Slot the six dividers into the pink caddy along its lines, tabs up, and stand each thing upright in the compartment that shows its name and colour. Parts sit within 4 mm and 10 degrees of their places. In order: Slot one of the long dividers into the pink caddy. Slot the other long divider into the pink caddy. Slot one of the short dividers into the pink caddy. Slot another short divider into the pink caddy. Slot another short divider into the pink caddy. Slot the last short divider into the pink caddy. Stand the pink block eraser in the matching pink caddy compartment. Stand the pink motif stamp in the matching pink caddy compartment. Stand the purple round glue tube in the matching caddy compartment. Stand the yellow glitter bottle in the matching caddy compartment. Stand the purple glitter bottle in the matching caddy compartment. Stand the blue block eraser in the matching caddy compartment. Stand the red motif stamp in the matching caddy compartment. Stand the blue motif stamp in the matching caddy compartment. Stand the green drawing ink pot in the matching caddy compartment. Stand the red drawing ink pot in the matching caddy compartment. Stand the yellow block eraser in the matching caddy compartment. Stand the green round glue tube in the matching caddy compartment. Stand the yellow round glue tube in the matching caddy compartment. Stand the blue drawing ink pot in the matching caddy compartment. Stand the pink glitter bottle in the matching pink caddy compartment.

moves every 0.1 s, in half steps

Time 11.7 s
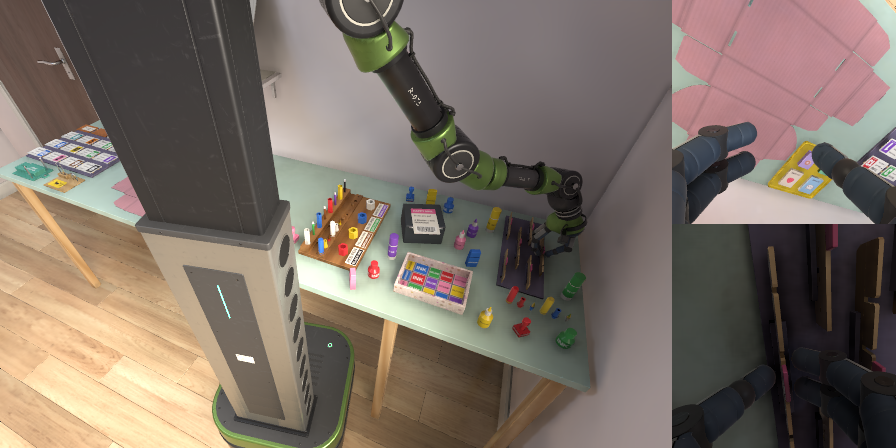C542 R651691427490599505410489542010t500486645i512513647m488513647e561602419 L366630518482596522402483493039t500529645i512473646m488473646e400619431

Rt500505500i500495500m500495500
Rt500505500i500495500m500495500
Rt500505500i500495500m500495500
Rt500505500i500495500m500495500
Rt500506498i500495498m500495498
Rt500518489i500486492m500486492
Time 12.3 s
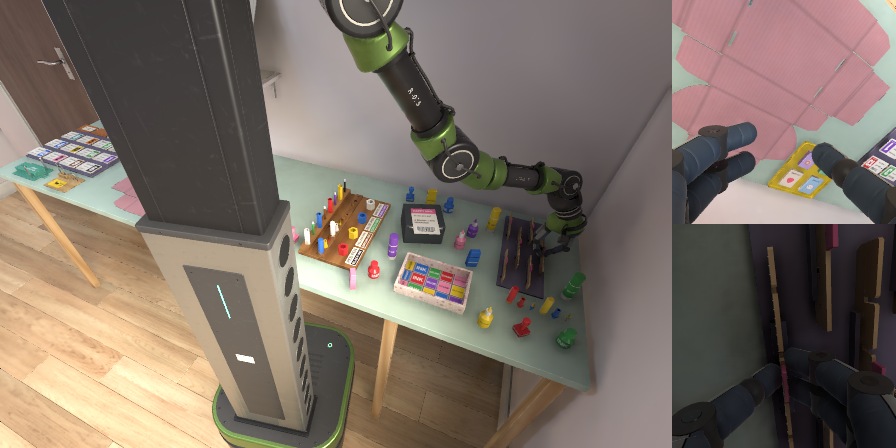C542 R651691427490599505410489542000t500491646i512508647m488508647e561603419 L366630518482596522402483493039t500529645i512473646m488473646e400619431

Rt500528480i500477486m500477486
Rt500530479i500475485m500475485
R498494498
R498478498t500528482
R498462498
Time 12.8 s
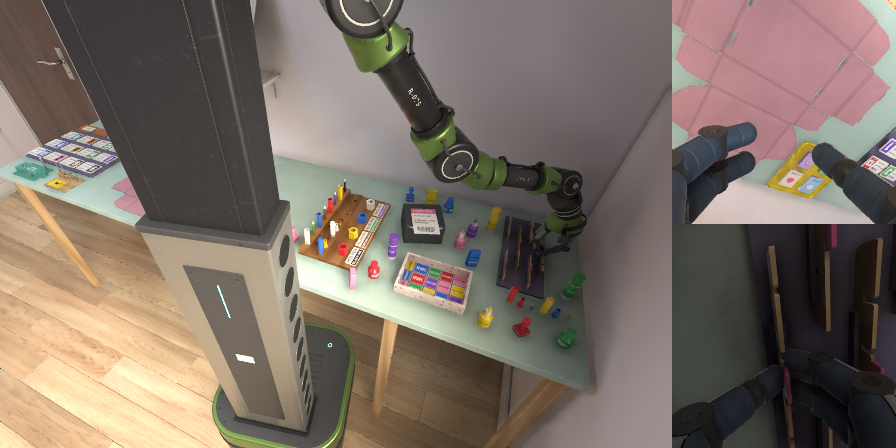C542 R651690427490599505410489542000t500494644i512507646m488507646e560603419 L366630518482596522402483493039t500529645i512473646m488473646e400619431

R498464498
hold
hold
hold
hold
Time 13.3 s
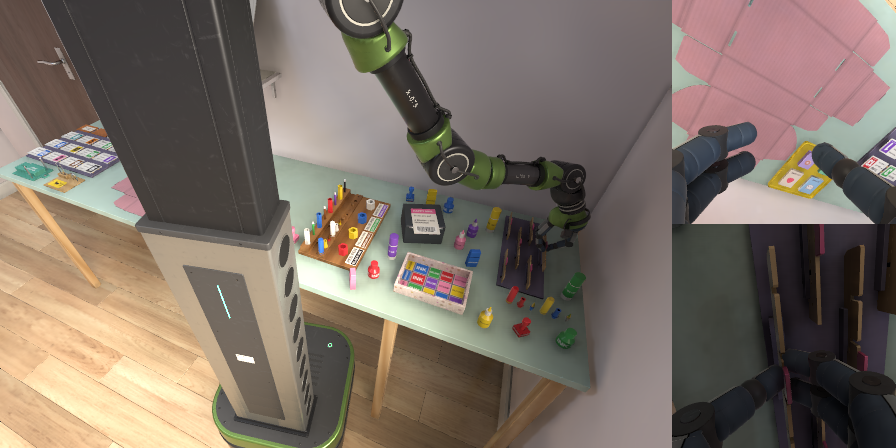C542 R651686427490599505410489542000t500494644i512507646m488507646e558604419 L366630518482596522402483493039t500529645i512473646m488473646e400619431

R482470494500506500500
R460444487500516498500
R418436474499536496500
R381446463497552497500
R354466455497566497500
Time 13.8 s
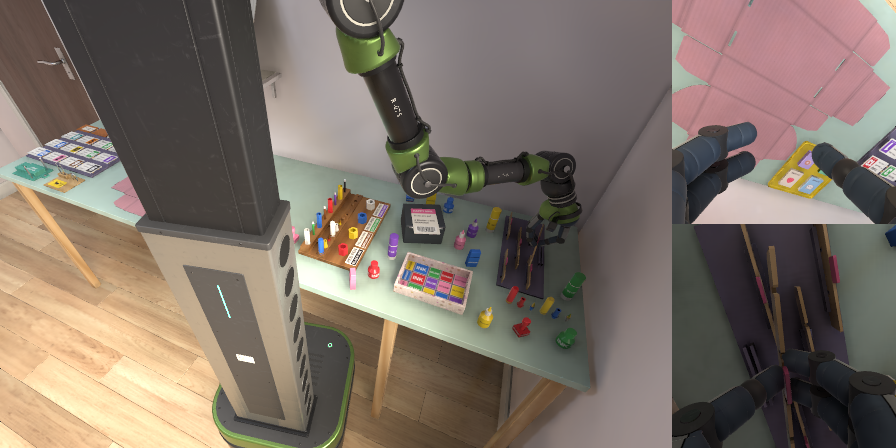C542 R637677423493600506420491560000t500494644i512507646m488507646e545611417 L366630518481596522402483493039t500529645i512473646m488473646e400619431

R345480451497572495500
R341492450495576495500
R341498450493578497500
R341500450493578497500
R341500450494580499500
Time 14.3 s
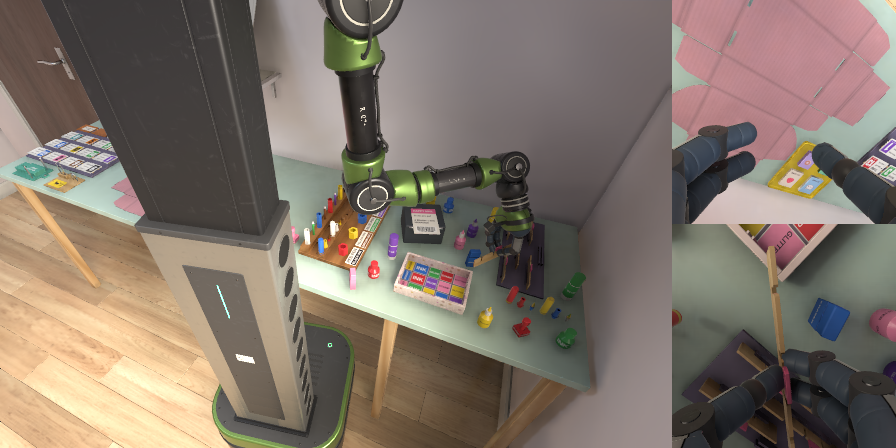C542 R605675413500600504463496593000t500494644i512507646m488507646e516619412 L365630518482596522402483493039t500529645i512473646m488473646e400619431

R339500449494582499500
R341500448492584500500
R341506450492588502500
R347514451492588502500
R372532459493576504500
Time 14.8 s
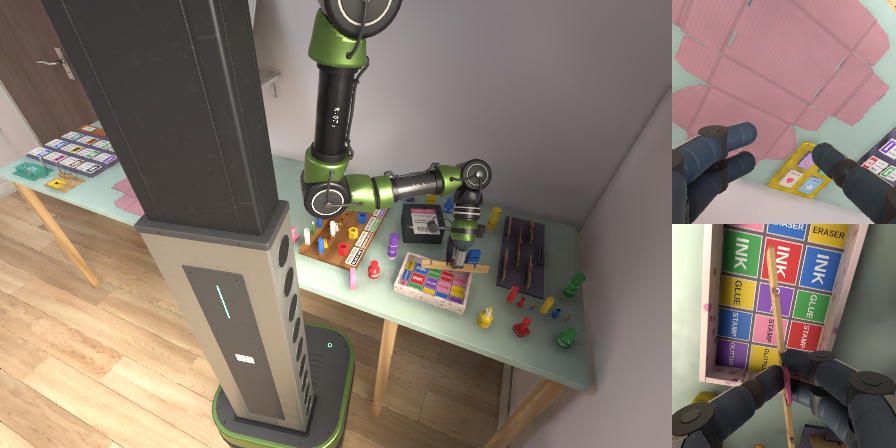C542 R573676403502600499522500597000t500494644i512507646m488507646e493618408 L365630518482596522402483493039t500529645i512473646m488473646e400619431

R401546469495560503500
R440540481497536503500
R471524488498518502500
hold
hold
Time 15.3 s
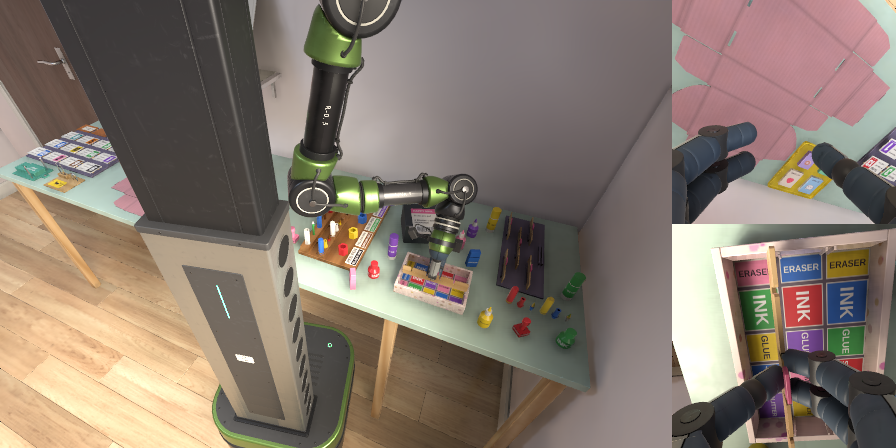C542 R563682400500600497542503591000t500494644i512507646m488507646e485616408 L365630518482596522402483493039t500529645i512473646m488473646e400619431

hold
Rt500527483i500475485m500474485
R500502500
R498506500498500500500
R498508502
R500510500
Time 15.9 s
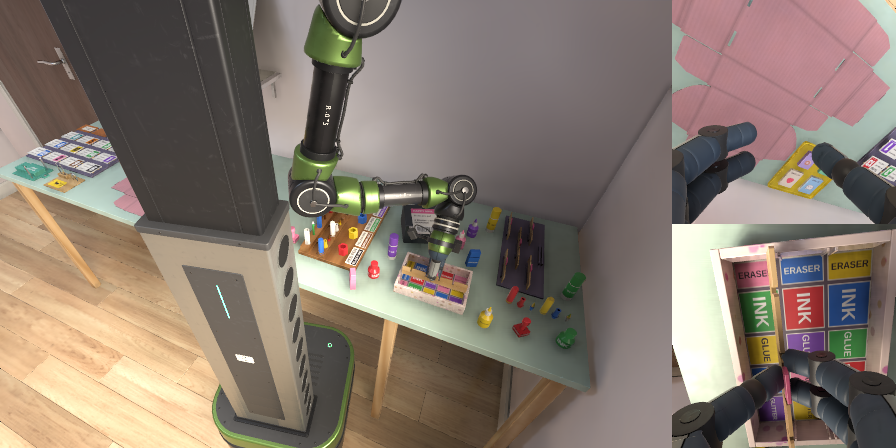C542 R562683401499600496542504591000t500494644i512507646m488507646e486616408 L365630518482596522402483493039t500529645i512473646m488473646e400619431

R500510500
R500510500
hold
R500504500
hold
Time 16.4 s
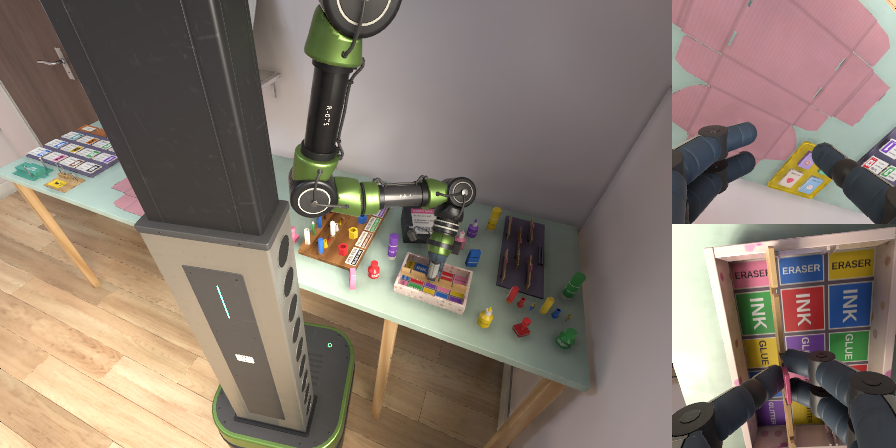C542 R562685401499600496542504591000t500494644i512507646m488507646e486616408 L365630518482596522402483493039t500529645i512473646m488473646e400619431

R502502500
R502502500
R502502502
hold
R500502500502500500500
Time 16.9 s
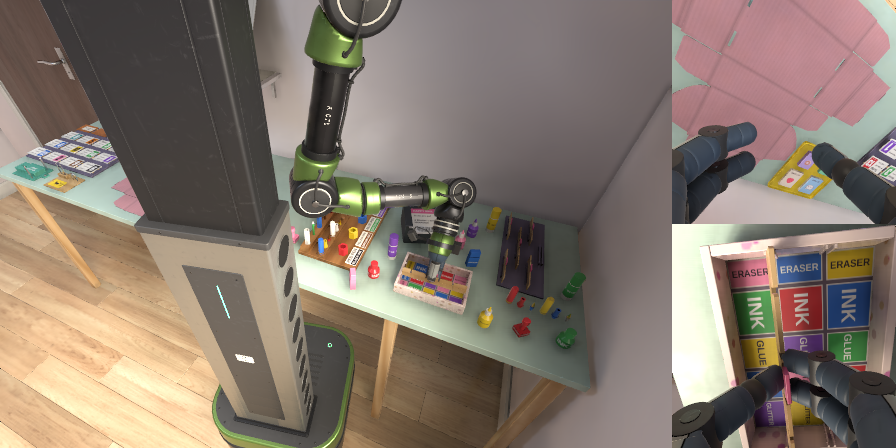C542 R563685401499600496542504591000t500494644i512507646m488507646e486616408 L365630518482596522402483493039t500529645i512473646m488473646e400619431

R500502498503500497500
R497502495507500496500
R497502495511500495500
R496506493513500495500
R496506493511500495500
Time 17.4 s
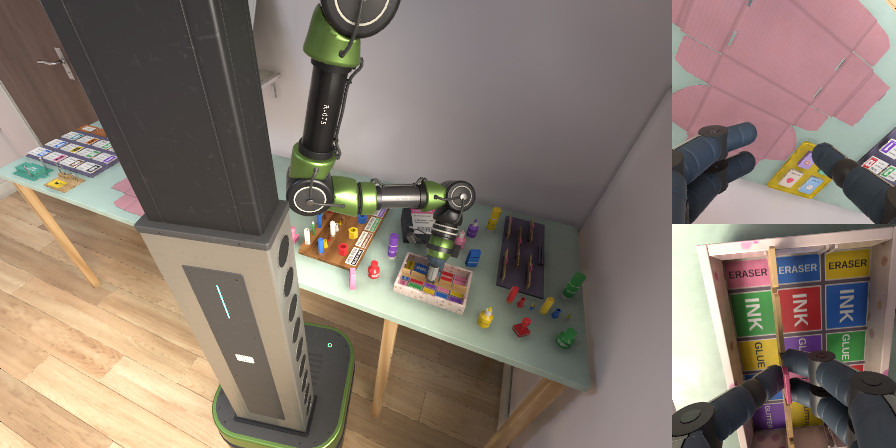C542 R562686401502600503542497591000t500494644i512507646m488507646e484616409 L365630518482596522402483493039t500529645i512473646m488473646e400619431

hold
R499502496
hold
hold
R499502496508500498500
R499506494513500495500
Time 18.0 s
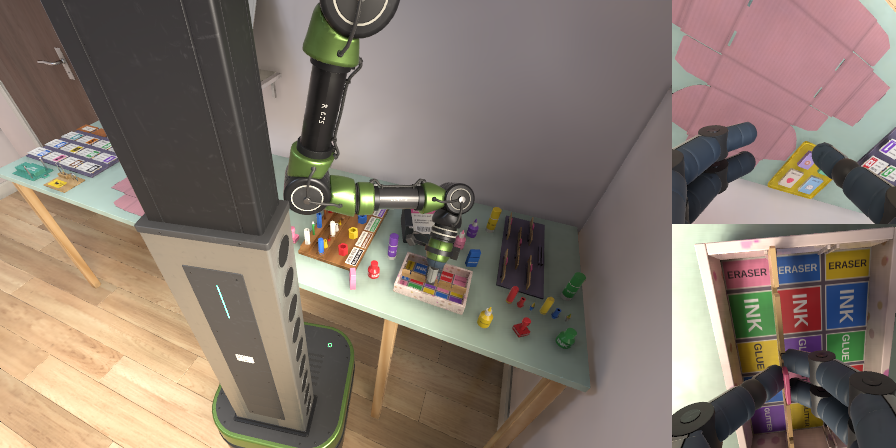C542 R562686400503600506542494590000t500494644i512507646m488507646e483616409 L365630518482596521402483493039t500529645i512473646m488473646e400619431

R499508494513500495500
R497508497
R500508498
R500508498
R500508498
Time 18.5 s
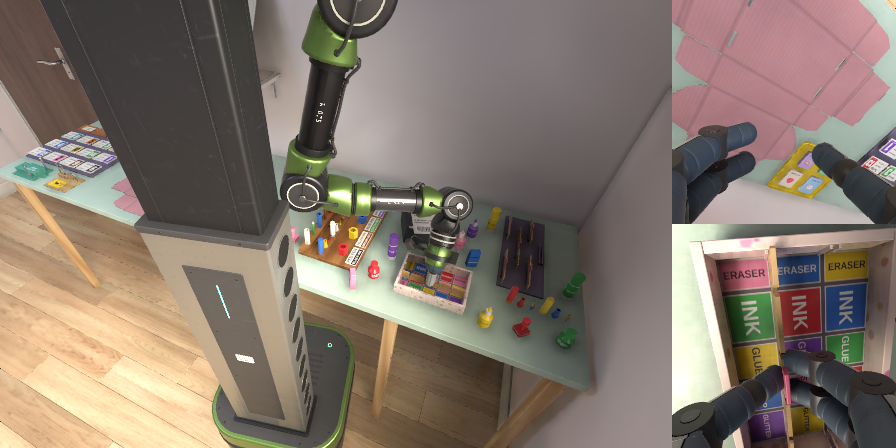C542 R562688400506599511542487590000t500494644i512507646m488507646e482615411 L365630518482596522402483493039t500529645i512473646m488473646e400619431

R500508498
R500508498
R500508498
R500508498
R500508498
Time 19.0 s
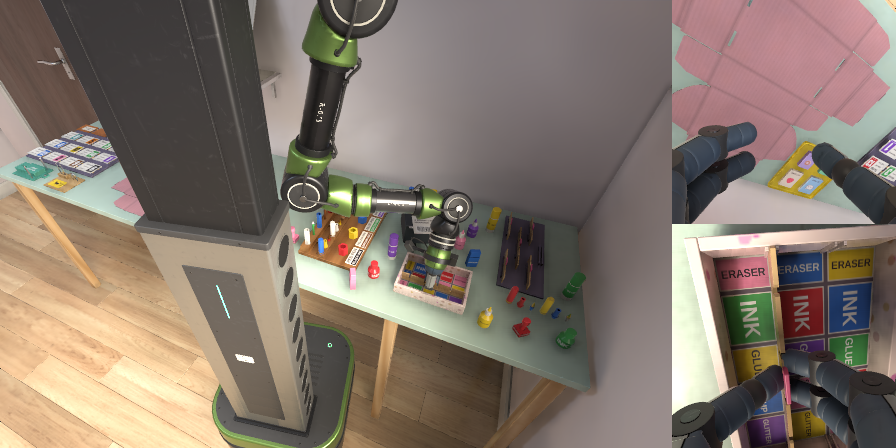C542 R562690400506599511542487590000t500494644i512507646m488507646e482615411 L365630518482596522402483493039t500529645i512473646m488473646e400619431

R500506498t500526484i500474485m500474484
hold
hold
hold
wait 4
Rt500514493i500486493m500486493
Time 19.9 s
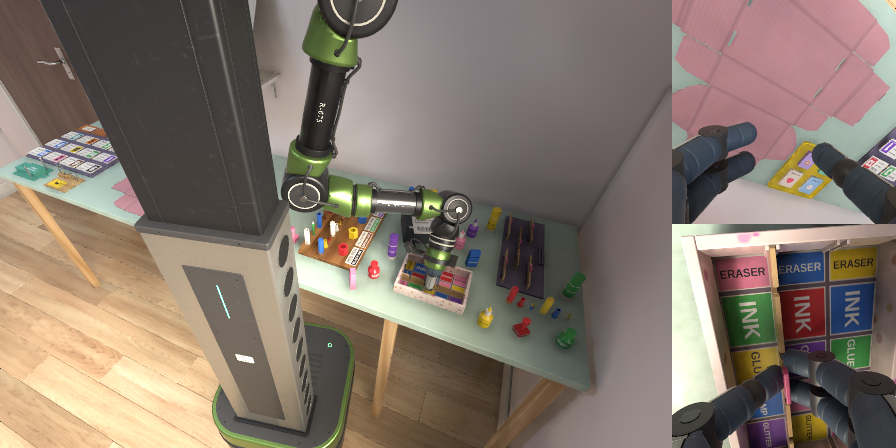C542 R562691400506599511542487590000t500493644i512507646m488507646e482615411 L365630518482596522402483493039t500529645i512473646m488473646e400619431

Rt500501500i500499500m500499500
Rt500499500i500501500m500501500
Rt500498500i500503500m500503500
R500502498t500497499i500503499m500503499
Rt500496499i500503499m500503499
hold
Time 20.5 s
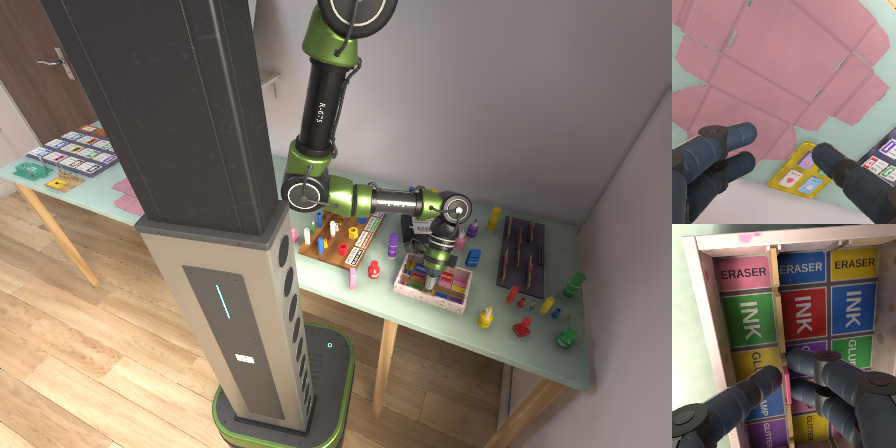C542 R562691400505599511542488590004t500489644i512511646m488511646e482615411 L365630518482596522402483493039t500529645i512473646m488473646e400619431

Rt500498501i500503501m500503501
Rt500498501
Rt500498502i500502501m500502501
Rt500498501
Ri500501500m500501500
Rt500499500
hold
R500496498
R500476498
R502454500500498500500
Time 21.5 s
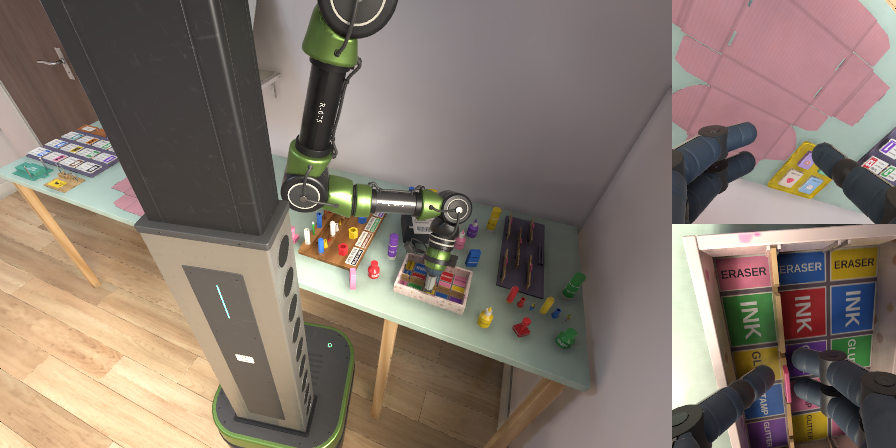C542 R562690400506599511542488590012t500485645i512514647m488514647e482615411 L365630518482596522402483493039t500529645i512473646m488473646e400619431

R513436503500492500500
R527432512500480500500
R559440526500456500500
R589454541500436502500
R617470553500420500500
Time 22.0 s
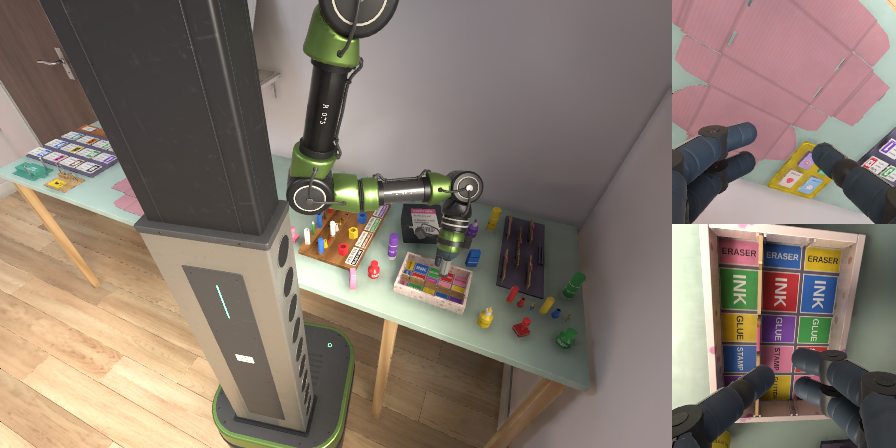C542 R570678404503599512523488597012t500485645i512514647m488514647e487616409 L365630518482596522402483493039t500529645i512473646m488473646e400619431

R631484561500414500500
R635492564500414500500
R637496563500414500500
R638496565500418498500
R638496565500418498500
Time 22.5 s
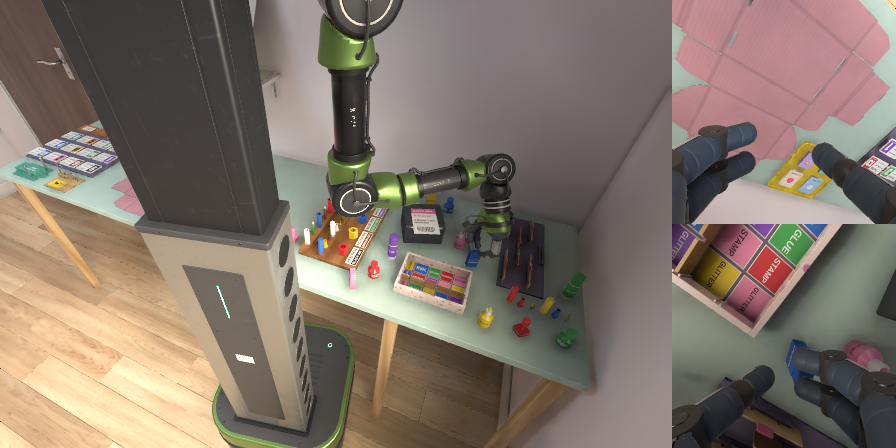C542 R598676417495599511463488592012t500485645i512514647m488514647e510619411 L365630518482596522402483493039t500529645i512473646m488473646e400619431

R638496565500420498500
R638500565502422498500
R638508565502424498500
R631520562502430498500
R608536549501444496500
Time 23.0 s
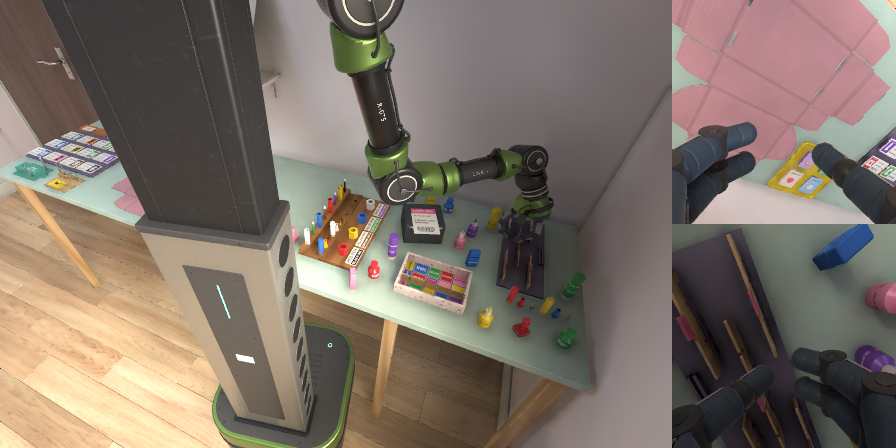C542 R627677431490599506419488558012t500485645i512514647m488514647e534615417 L365630518482596522402483493039t500529645i512473646m488473646e400619431

R575548534502460498500
R541542517502476498500
hold
hold
R498500498
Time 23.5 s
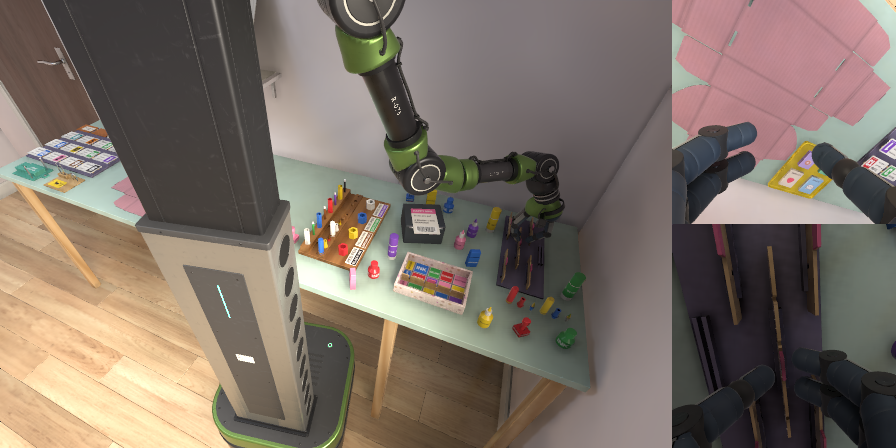C542 R637684435489599504410489542012t500485645i512514647m488514647e544611419 L366630518482596522402483493039t500529645i512473646m488473646e400619431

hold
hold
hold
R500514500
R500528500
R498536500
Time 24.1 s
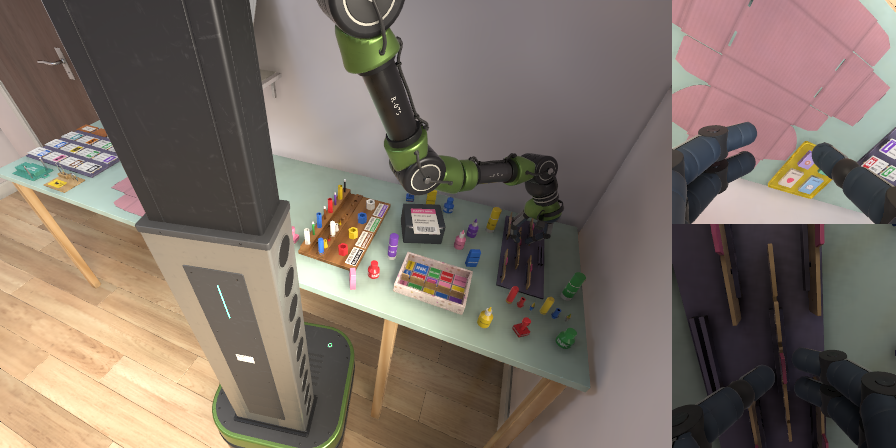C542 R637686435490599505410489542012t500485645i512514647m488514647e545611420 L366630518482596522402483493039t500529645i512473646m488473646e400619431

R498536500
R498524498
hold
hold
Rt500504500i500496500m500496500
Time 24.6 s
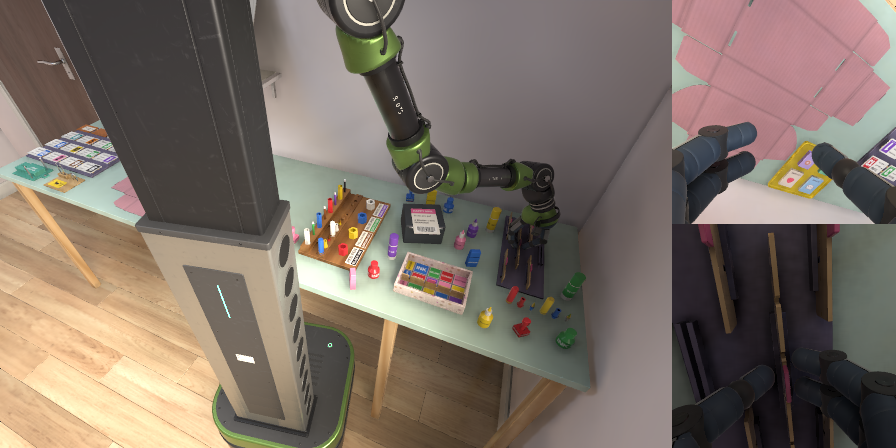C542 R637691435490599505410489542012t500485645i512514647m488514647e546610420 L366630518482596522402483493039t500529645i512473646m488473646e400619431

Rt500505500i500495500m500495500
Rt500505500i500495500m500495500
Rt500505500i500495500m500495500
Rt500505500i500495500m500495500
Rt500505500i500495500m500495500
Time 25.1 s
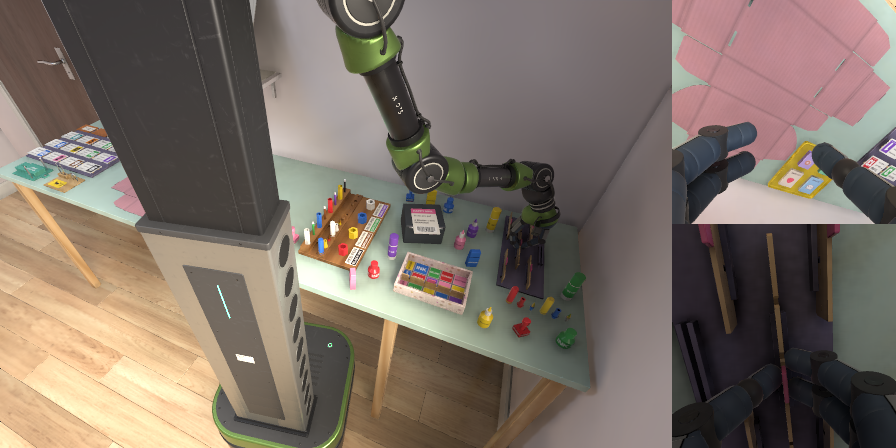C542 R637691435490599505410489542001t500491646i512508647m488508647e546610420 L366630518482596522402483493039t500529645i512473646m488473646e400619431

Rt500511494i500491496m500491496
Rt500522486i500482490m500482490
R498496498t500530477i500475484m500475484
R498480500t500529479i500476485m500476485
R500462498t500529481i500475486m500475486
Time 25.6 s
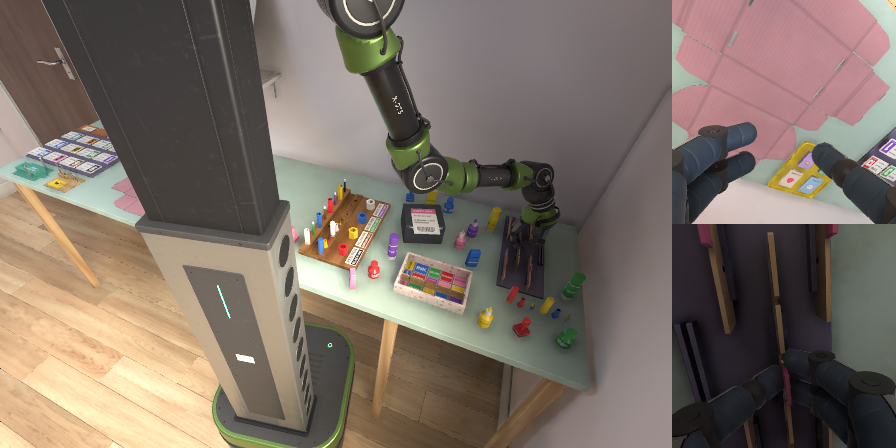C542 R637690435490599505410489542000t500494643i512507646m488507646e546611420 L366630518482596522402483493039t500529645i512473646m488473646e400619431

R500464498t500528482i500475486m500475486
hold
R496492499
hold
hold
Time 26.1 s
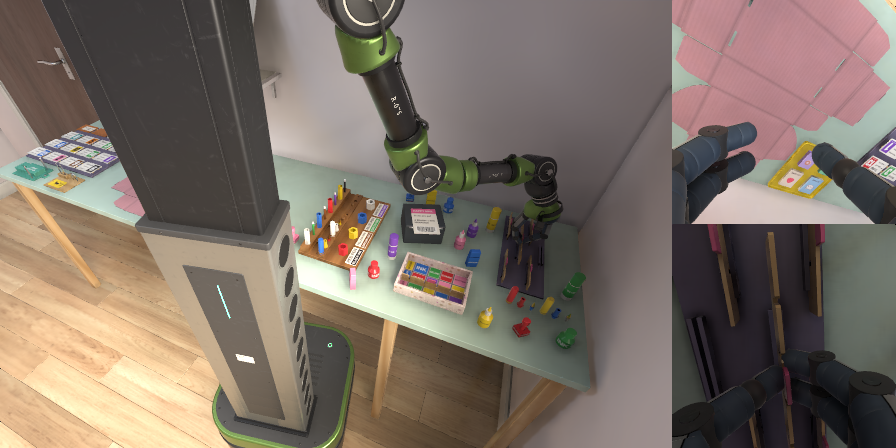C542 R637686435490599505410489542000t500494643i512507646m488507646e545611420 L366630518482596522402483493039t500529645i512473646m488473646e400619431

hold
hold
hold
R498496498
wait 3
R491470496500514500500
R480444492500532498500
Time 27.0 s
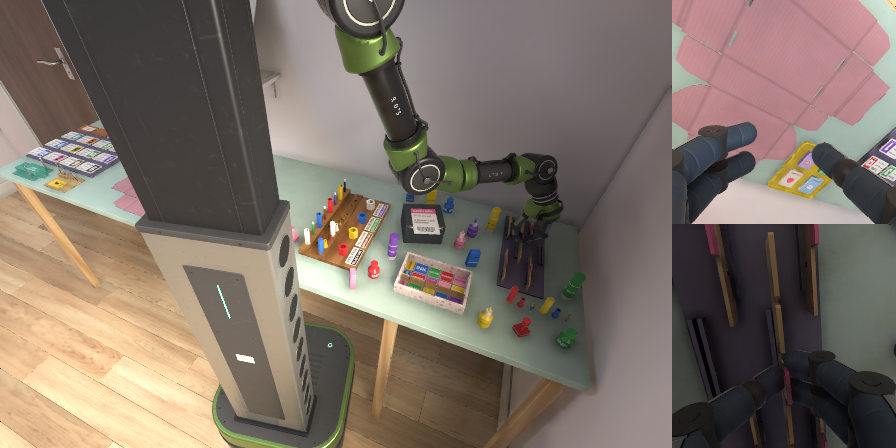C542 R636684435490599505411489545000t500494643i512507646m488507646e544611420 L366630518482596522402483493039t500529645i512473646m488473646e400619431

R466434487500556498500
R457442483500576498500
R450458481500588500500
R450470481498592500500
R450480479498592500500
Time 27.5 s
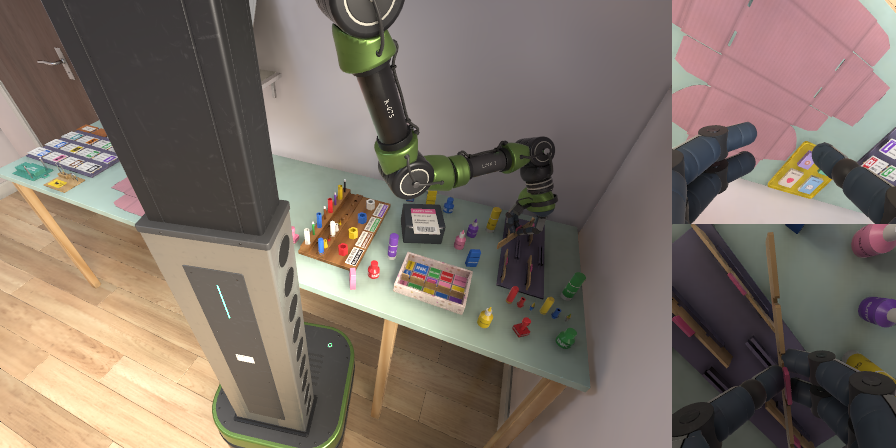C542 R628674432495599509449490585000t500494643i512507646m488507646e538614419 L365630518482596522402483493039t500529645i512473646m488473646e400619431

R450486479498592500500
R450490479498590500500t500527483i500474485m500474485
R453494482500586502500
R470496486502572498500
R490498490502560491500
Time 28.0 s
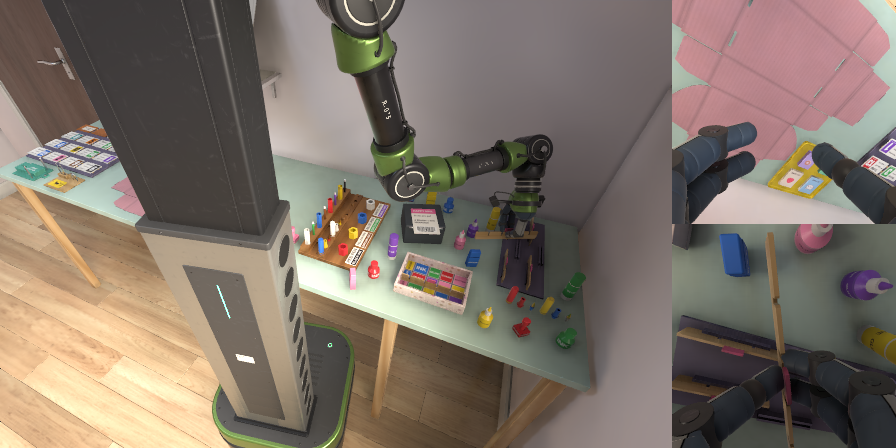C542 R619672429502599510506490599000t500494644i512507646m488507646e536614418 L365630518482596522402483493039t500529645i512473646m488473646e400619431

R511500495506558480500
R526502498512564471500
R533502499517572465500
R532500497521578466500
R523498493524580470500
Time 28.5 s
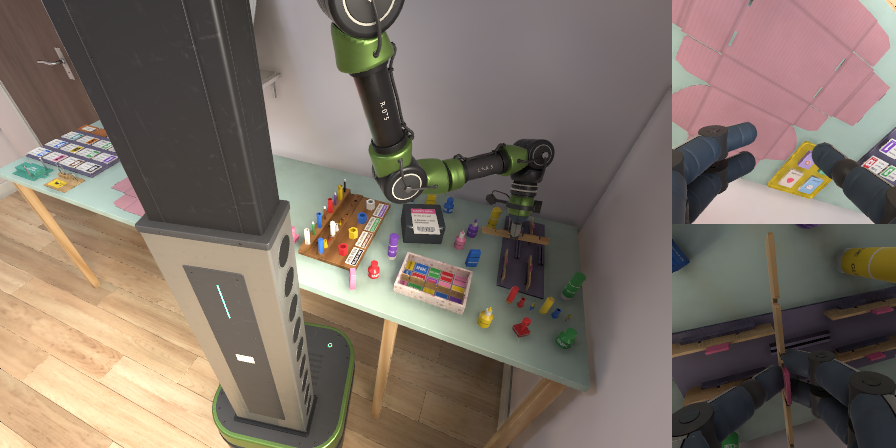C542 R625673429528595512549475583000t500494644i512507646m488507646e534615417 L365630518482596522402483493039t500529645i512473646m488473646e400619431

R516498490527580473500
R505500487528578479500
R499498486531576483500
R490500482532578489500
R479498480535582492500
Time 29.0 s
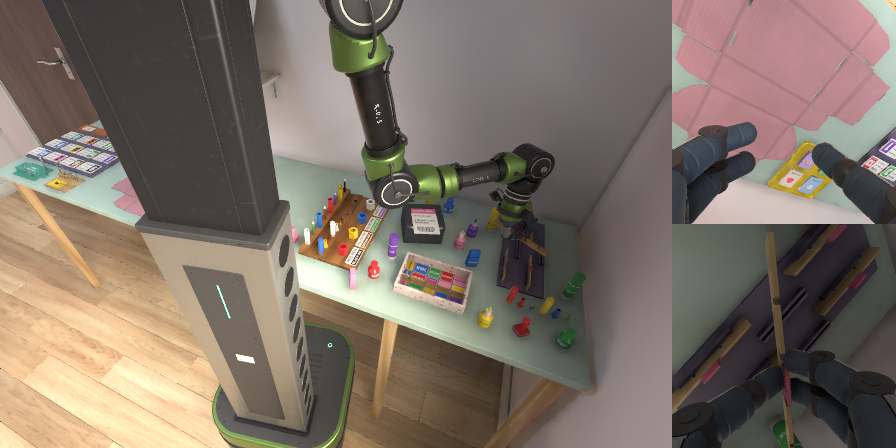C542 R627673426547588509580453538000t500494644i512507646m488507646e530616414 L365630518482596522402483493039t500529645i512473646m488473646e400619431

R470498476536584498500
R459498474537584502500
R449498473538584506500
R440500471537584510500
R430500471536584514500
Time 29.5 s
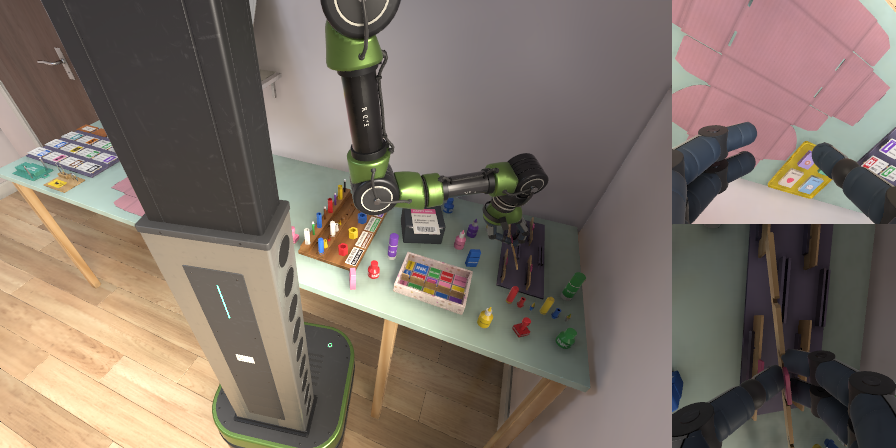C542 R617673421549587503584454473000t500494644i512507646m488507646e520618411 L365630518482596522402483493039t500529645i512473646m488473646e400619431

R420500471533584519500
R409500471530584526500
R401500471527584531500
R393502473522582534500
R386504475519582539500
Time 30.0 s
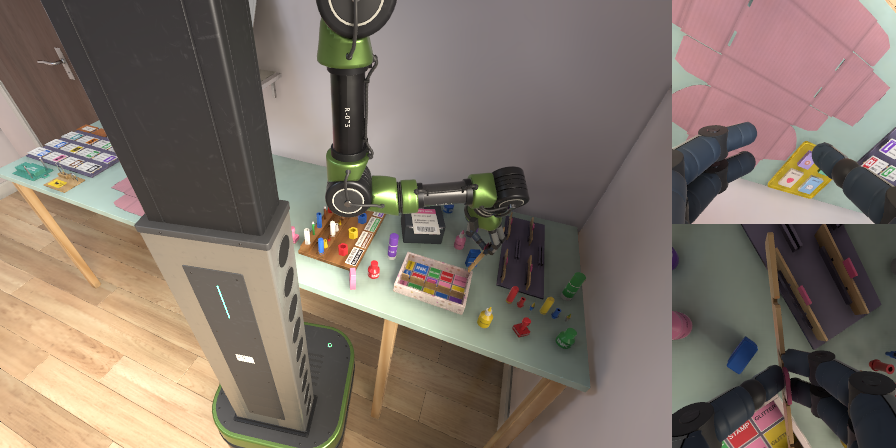C542 R597673415530595496557479421000t500494644i512507646m488507646e506619411 L365630518482596522402483493039t500529645i512473646m488473646e400619431

R378504478516580542500t500527484i500474484m500474484
R377504483512580542500
R392506484510582535500
R411510485508584525500
R430516483505588515500
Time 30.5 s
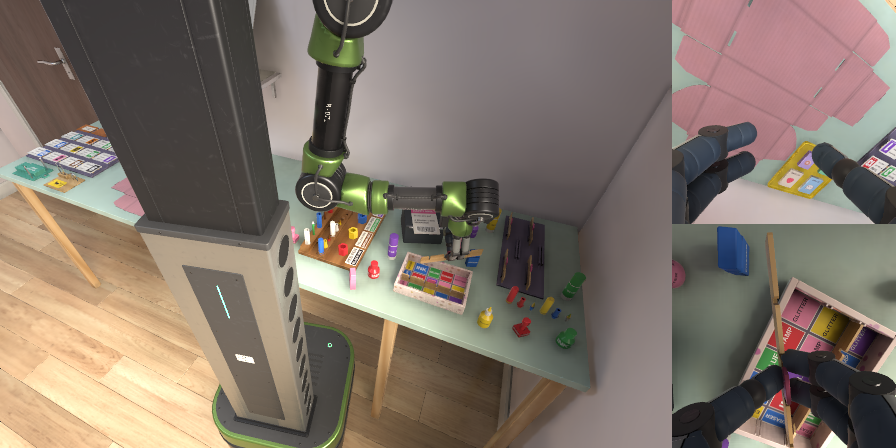C542 R574675412503600495506495400000t500493644i512507646m488507646e491617414 L365630518482596522402483493039t500529645i512473646m488473646e400619431

R445522484504588507500
R457534483500580502500
R468542487500564500500
R479536490500542498500
hold
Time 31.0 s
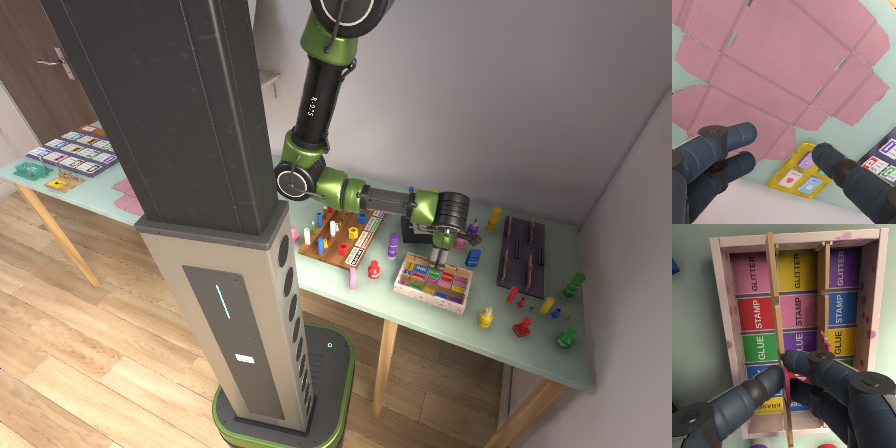C542 R566682409499600496459496409000t500493644i512507646m488507646e479614419 L365630518482596522402483493039t500529645i512473646m488473646e400619431

hold
hold
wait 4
R502500498
R502502498
hold
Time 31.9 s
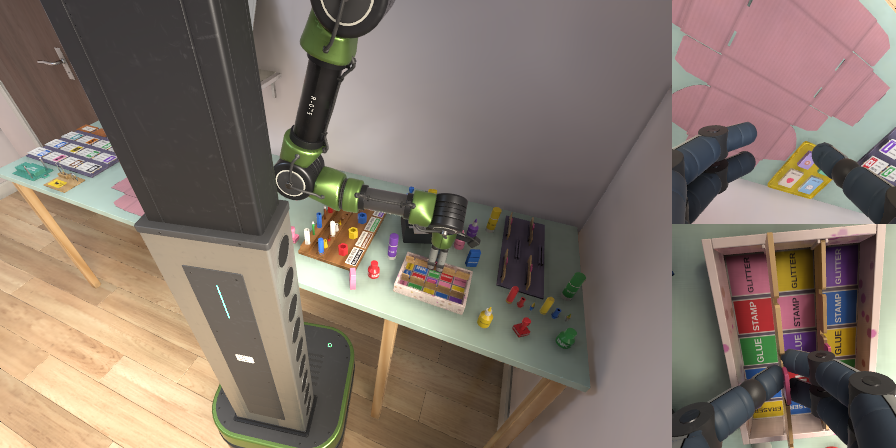C542 R566682409499600496457496410000t500493644i512507646m488507646e478613420 L365630518482596522402483493039t500529645i512473646m488473646e400619431

hold
hold
R502502500
R502506500502500502500
R502510500
R502512500
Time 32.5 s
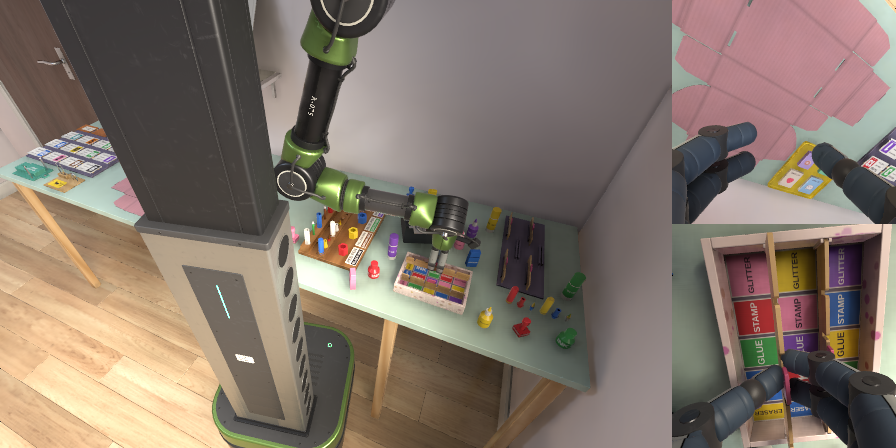C542 R567684409499600497457496410000t500493644i512507646m488507646e479614419 L365630518482596522402483493039t500529645i512473646m488473646e400619431

R500510498
R500508498
hold
R500504498
hold
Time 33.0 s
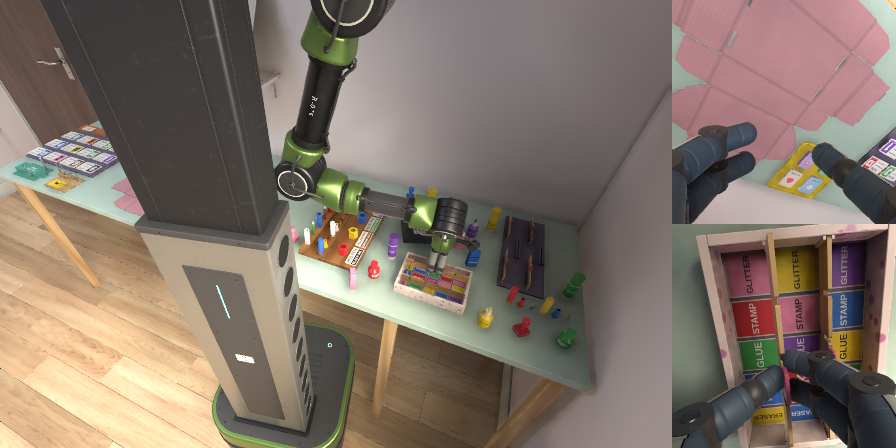C542 R567685409499600497457497410000t500493644i512507646m488507646e479614419 L365630518482596522402483493039t500529645i512473646m488473646e400619431

R499502496
hold
hold
hold
R500502498498500500500
R500502500495500503500t500526484i500474484m500473484
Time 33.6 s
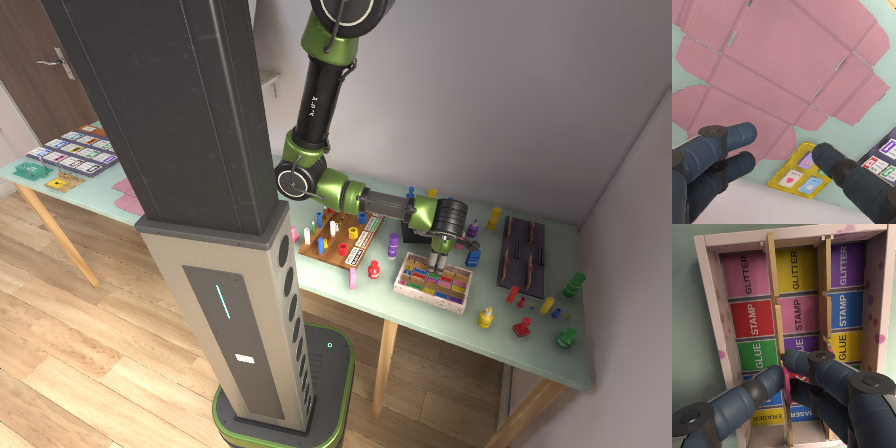C542 R567685409499600497457496410000t500493644i512507646m488506646e479614420 L365630518482596522402483493039t500529645i512473646m488473646e400619431

R502504502491500504500
R503506503489500505500
R503506503489500505500
R502504502491500504500
hold
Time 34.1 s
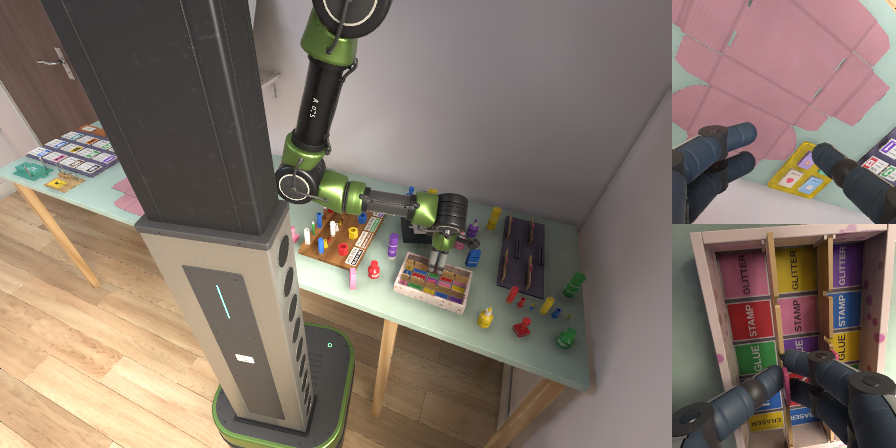C542 R567686409495599490458489410000t500493644i512506646m488506646e479614417 L365630518482596522402483493039t500529645i512473646m488473646e400619431

R500500500498500500500
R500500500
hold
hold
R500504500498500500500
R500506500495500503500
